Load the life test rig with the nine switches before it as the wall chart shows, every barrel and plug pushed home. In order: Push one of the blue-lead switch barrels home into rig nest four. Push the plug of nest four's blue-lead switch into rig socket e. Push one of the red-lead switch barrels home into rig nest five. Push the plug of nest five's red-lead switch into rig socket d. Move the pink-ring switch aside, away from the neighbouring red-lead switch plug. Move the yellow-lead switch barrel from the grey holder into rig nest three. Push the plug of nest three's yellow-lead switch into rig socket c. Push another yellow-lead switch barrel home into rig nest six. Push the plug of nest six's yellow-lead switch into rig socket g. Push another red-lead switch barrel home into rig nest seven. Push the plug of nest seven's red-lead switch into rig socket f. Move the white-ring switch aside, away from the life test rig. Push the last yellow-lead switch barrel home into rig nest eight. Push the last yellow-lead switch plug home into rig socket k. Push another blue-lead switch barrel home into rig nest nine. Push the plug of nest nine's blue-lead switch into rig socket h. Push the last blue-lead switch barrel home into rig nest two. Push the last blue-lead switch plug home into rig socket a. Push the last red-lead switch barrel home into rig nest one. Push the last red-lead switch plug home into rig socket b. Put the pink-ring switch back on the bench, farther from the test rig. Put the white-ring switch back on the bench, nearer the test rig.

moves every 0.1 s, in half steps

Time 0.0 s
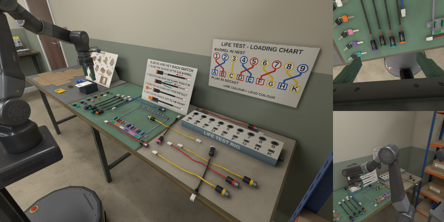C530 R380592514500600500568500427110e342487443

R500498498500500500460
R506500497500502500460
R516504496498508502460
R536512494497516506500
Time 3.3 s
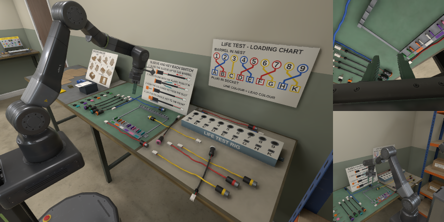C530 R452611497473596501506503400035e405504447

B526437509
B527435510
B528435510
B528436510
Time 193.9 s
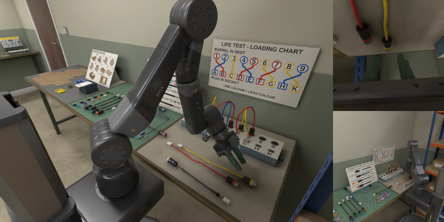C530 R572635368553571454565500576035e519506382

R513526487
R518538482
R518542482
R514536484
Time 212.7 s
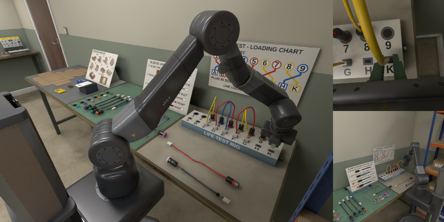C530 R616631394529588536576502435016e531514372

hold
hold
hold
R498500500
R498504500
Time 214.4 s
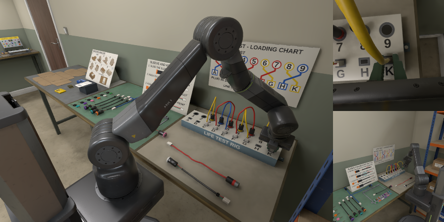C530 R616637394530588537576502436016e534517372

R498518502
hold
hold
R498504500
R498498500498500502511
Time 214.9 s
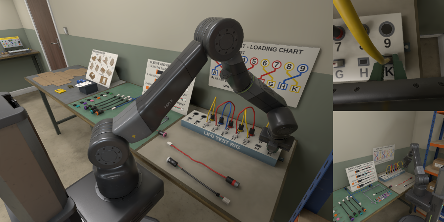C530 R616638394529588537576501435016e534518372

hold
hold
hold
hold
hold
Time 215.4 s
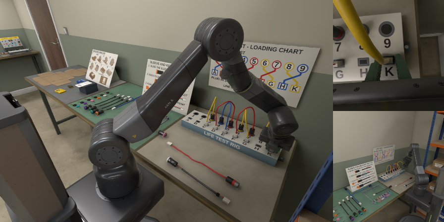C530 R616638394529589536576502435027e534518373

R493486495
R489474489
R477454476
R466440465
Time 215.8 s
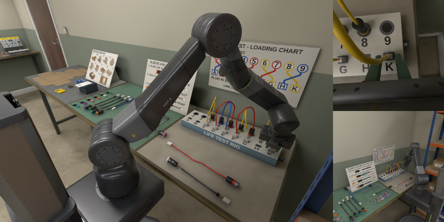C530 R614633392529589536576502435027e531514371

R460436460
R456444468500498500500
R447458498496494502500
R435472527493488507524
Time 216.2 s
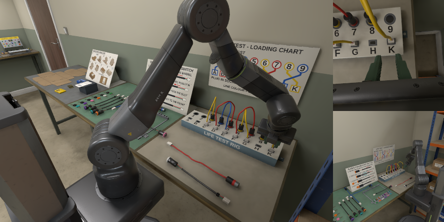C530 R604621386528589536578501437027e520504367

R419484555489482509500
R407494572487476509500
R400500581485474508500
R398504583485474508500
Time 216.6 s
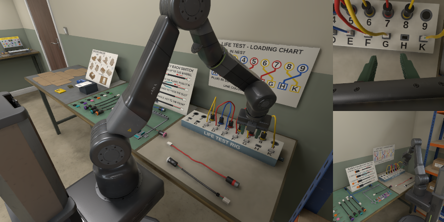C530 R586620400517594531587501450051e510498374

R400506585485474508500
R400508585485474508500
R402508585483472508500
R402508585483470506500
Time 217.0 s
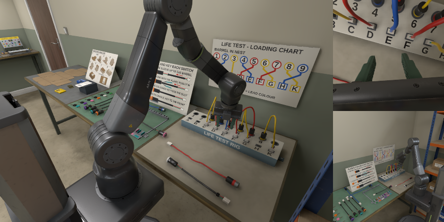C530 R565621418506598521595501468051e501496385

R402510585483470506500
R405510587480470504500
R407512586480468504500
R409512586480464502500
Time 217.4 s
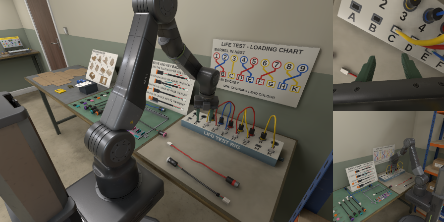C530 R544624437500600507600501490051e492497397

R411510586478462500500
R411510588476462499500
R413508588475460497500
R417508589475458495500
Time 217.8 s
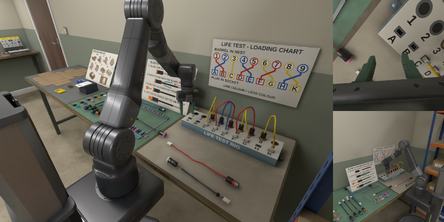C530 R525626456502599489598500519051e482502412

R421504591473458493500
R423500593473460491500
R423496593475462489500
R425494592476464486500
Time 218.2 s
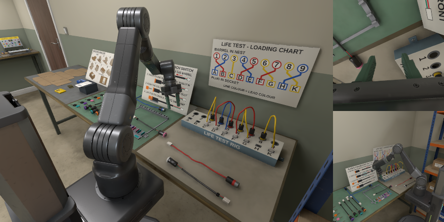C530 R508626477515595471588500548051e470512428

R428494594476466484500
R430494596476468482500
R430498596478470480500
R434506594480472480500
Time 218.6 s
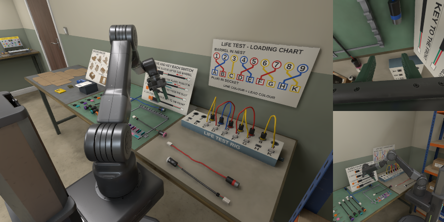C530 R493625498535585461574500567051e456528443

R448524576484476482500
R464536554488482485500
R483536528493490493500
R495528509
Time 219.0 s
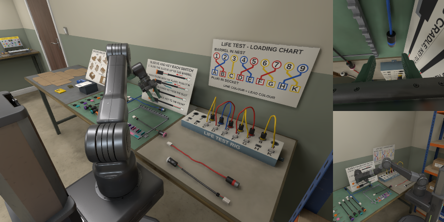C530 R484632511549577459564500577051e447545453

R502516500
hold
hold
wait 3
R502498496
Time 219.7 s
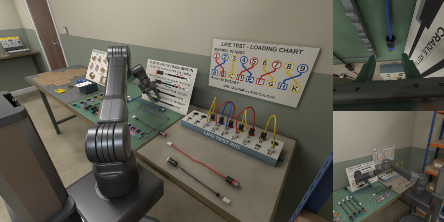C530 R484634511549577459564500577051e447547454

hold
R502498496
hold
hold
R505512493
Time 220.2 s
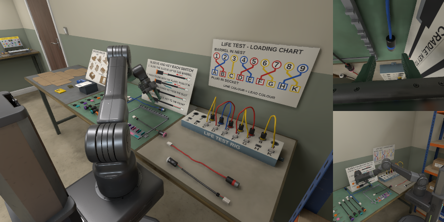C530 R484634511549577459564500577051e447547453

R511526491500498498500
R515538486
R516542484
R514536484
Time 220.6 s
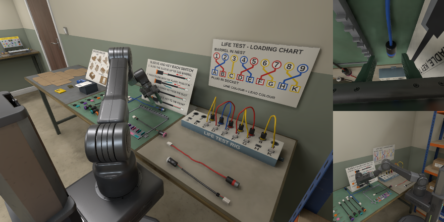C530 R487642508550576459563500577051e448549455

R511526489
R509520491
R509520489
R507516491
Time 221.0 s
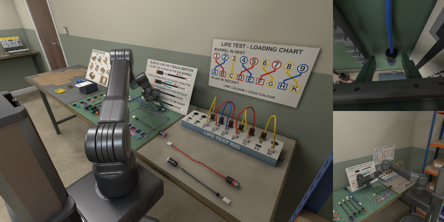C530 R489647507550576459563500578051e449551455

R505510493
R504504496
hold
hold
R500498498500500502460
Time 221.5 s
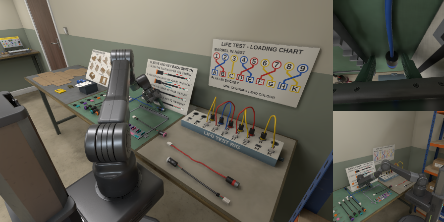C530 R490649506550576459563500577051e450551456

R500498498500500502460
R500498498500500500460
R500498498500500500461
hold
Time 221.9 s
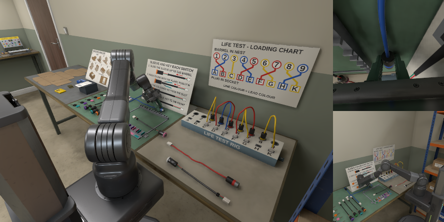C530 R490649506550577459563500577022e450551456

hold
hold
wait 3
R500490498
R500478498502500502500
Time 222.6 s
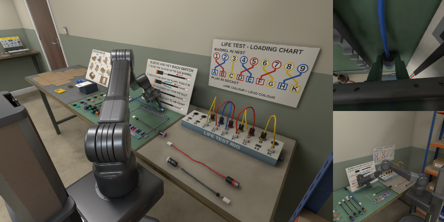C530 R490648506549577459563501577022e450551455

R500458498504500504500
R502442496507500507500
R502420496511500511500
R500402498514500517500
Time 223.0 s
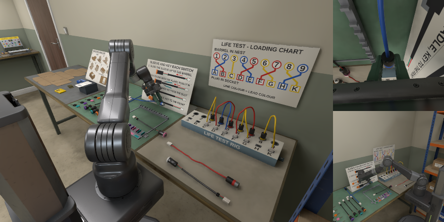C530 R490634506544582464563499578022e451540451

R500388496518500522500
R501380494523500528500
R505376493530500533500
R509378493530500537500
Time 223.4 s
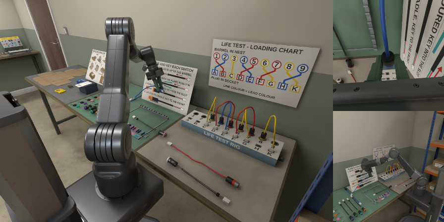C530 R490609505525595481563499578022e457518436

R517388488528500535500
R526400481525500529500
R537416470521500524500
R548428459516500520500
